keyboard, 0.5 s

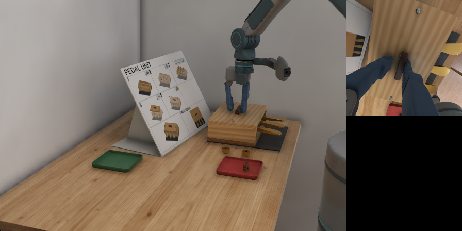R 251 468 1596, 1 100 -1, 95 -1 -32, 29. Base. Camera 561, 1 30 95, 100 -2 0

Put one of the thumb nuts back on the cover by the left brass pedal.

> a11 r38 s41 q3 j1 z4
